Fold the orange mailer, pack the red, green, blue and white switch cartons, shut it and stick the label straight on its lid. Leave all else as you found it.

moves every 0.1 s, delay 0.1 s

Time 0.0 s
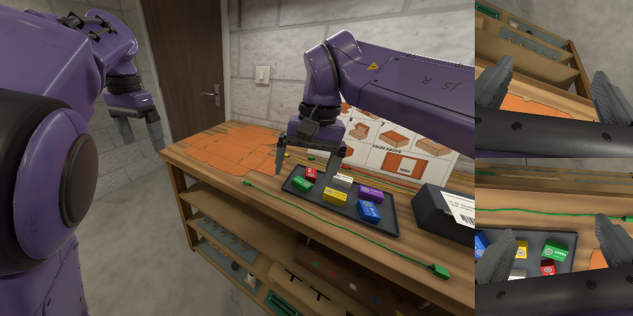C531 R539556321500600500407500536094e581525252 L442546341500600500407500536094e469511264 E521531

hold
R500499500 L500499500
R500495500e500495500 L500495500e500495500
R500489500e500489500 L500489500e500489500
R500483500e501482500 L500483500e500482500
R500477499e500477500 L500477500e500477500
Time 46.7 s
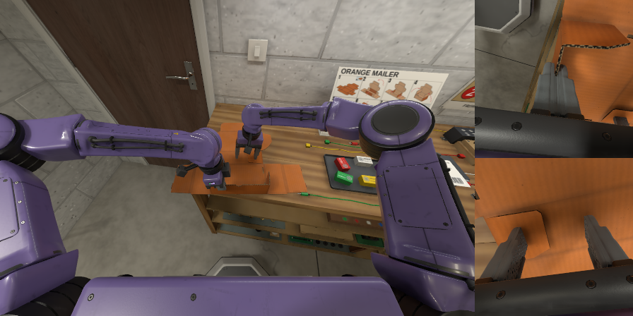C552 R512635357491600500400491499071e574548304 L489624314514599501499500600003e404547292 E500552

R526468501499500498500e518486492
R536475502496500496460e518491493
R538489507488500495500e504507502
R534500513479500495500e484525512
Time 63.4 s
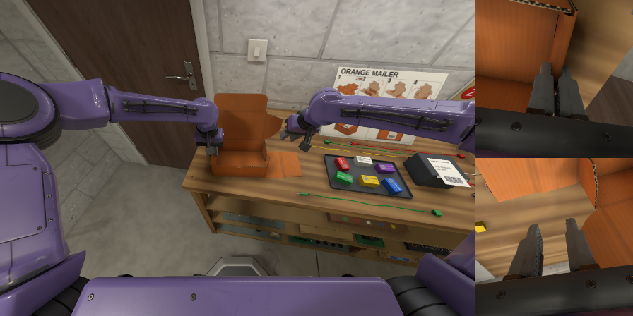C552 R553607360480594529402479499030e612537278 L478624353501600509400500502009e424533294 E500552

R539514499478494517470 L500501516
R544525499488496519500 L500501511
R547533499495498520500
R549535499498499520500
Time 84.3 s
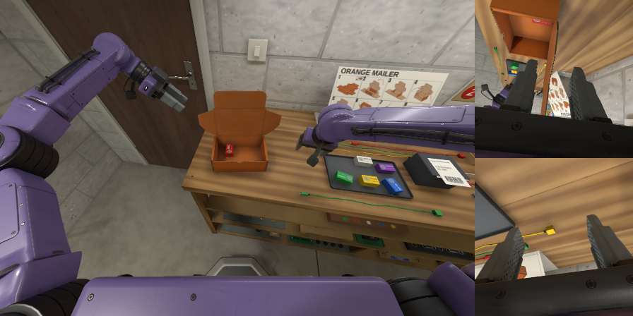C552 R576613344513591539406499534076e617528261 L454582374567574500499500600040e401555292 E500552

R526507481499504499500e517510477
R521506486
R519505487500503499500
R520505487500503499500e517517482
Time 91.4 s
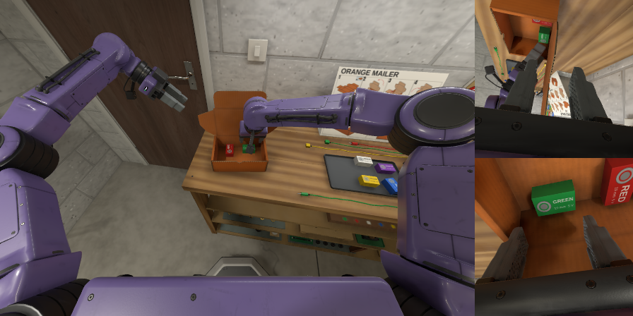C552 R518616367499591541400500499054e585538297 L454582374567574500499500600040e401555292 E500552

R577487485e566499466
R583493482500498500500e570507460
R583497477500498500500e568513455
R581502472499498500500e566520449
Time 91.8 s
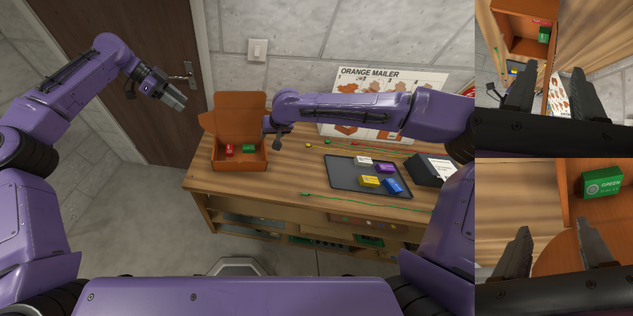C552 R542610363498591541400500496054e607539285 L454582374567574500499500600040e400555292 E500552

R580504468499498499500e562527444
R579506466499498499500e558535439
R579507465499498499500e552544436
R579508465499498500500
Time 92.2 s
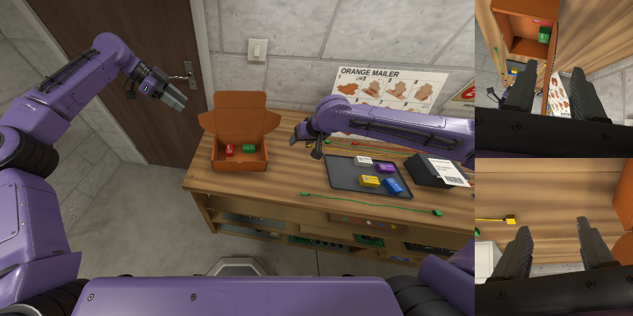C552 R568611353497591541400500494054e627549265 L454582374567574500499500600040e401555292 E500552

R579508465499498500500
R579508465499498500500
R579509465499498499500
R579510465499497499500
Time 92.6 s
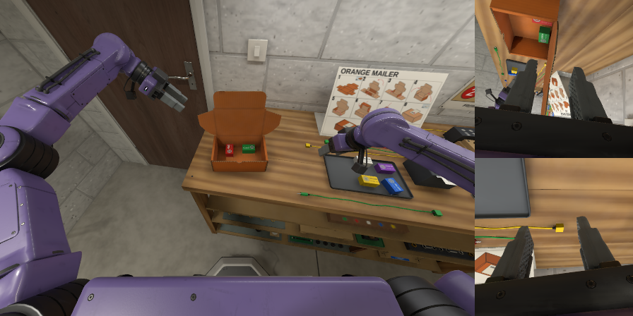C552 R594613342496591541400499491054e637571243 L454582374567574500499500600040e401555292 E500552

R579511465
R579512465499498499500
R580512465499498499500
R580512465
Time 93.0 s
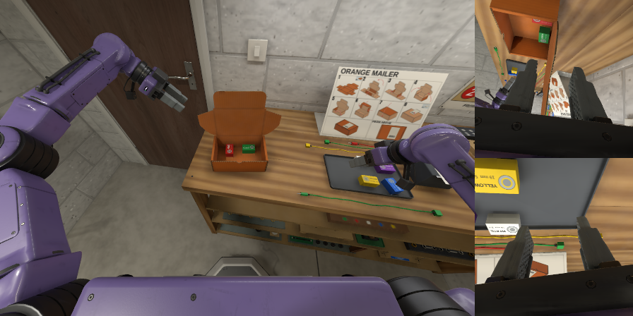C552 R619616331494591541401499488054e634591228 L454582374567574500499500600040e400555292 E500552

R580511465499498499500
R576511466e490520483
R555508475e493514491
R531505485
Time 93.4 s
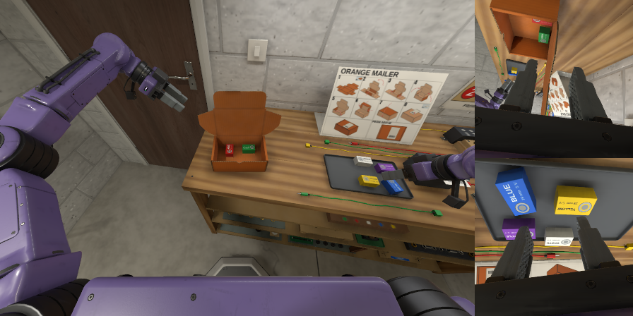C552 R644619321494591541401499486054e631598221 L454582374567574500499500600040e401555292 E500552

hold
hold
hold
hold
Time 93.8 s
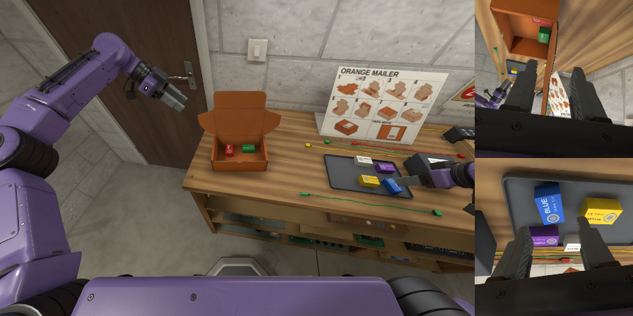C552 R650620318494591541401500486054e631599221 L454582374567574500499500600040e401555292 E500552

hold
hold
R501500500
hold
hold
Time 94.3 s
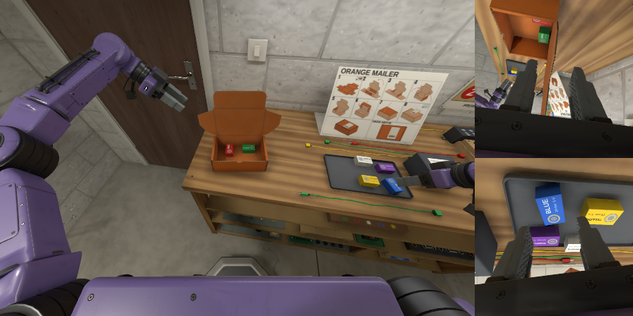C552 R650620318494591540401500486054e631599221 L454582374567574500499500600040e401555292 E500552

hold
R500513506500499500500
R500525511
R500535515
R499535515
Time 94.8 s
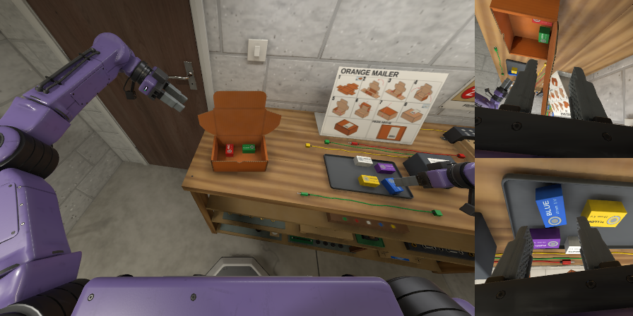C552 R650624321494591540401500485054e631599222 L454582374567574500499500600040e401555292 E500552

R499525511
R499513506
hold
hold
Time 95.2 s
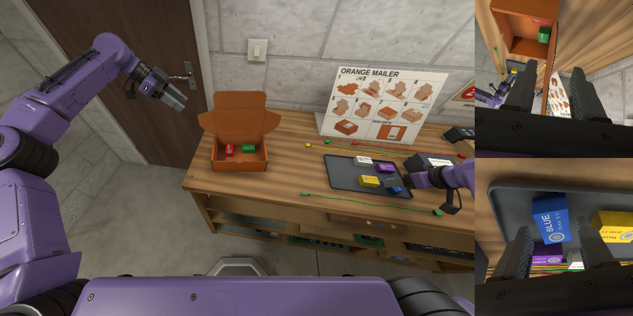C552 R650632324494591540401500485054e631599223 L454582374567574500499500600040e400555292 E500552

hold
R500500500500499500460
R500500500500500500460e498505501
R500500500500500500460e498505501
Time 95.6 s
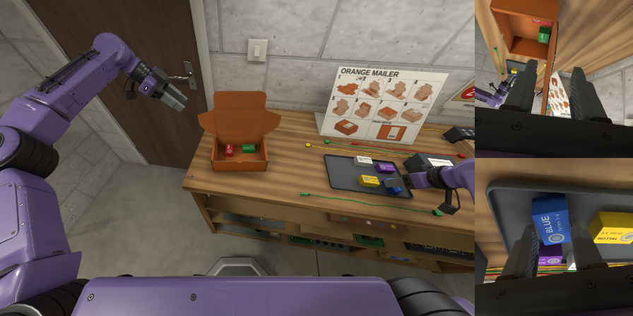C552 R650632324494591540401500485033e631600223 L454582374567574500499500600040e401555292 E500552

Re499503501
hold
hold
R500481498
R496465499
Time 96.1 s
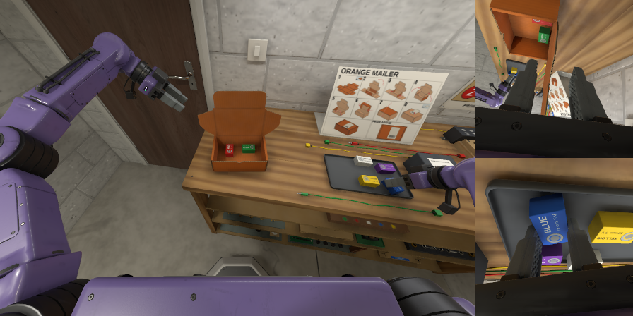C552 R650631324494591540401500485033e630600223 L454582374567574500499500600040e401555292 E500552

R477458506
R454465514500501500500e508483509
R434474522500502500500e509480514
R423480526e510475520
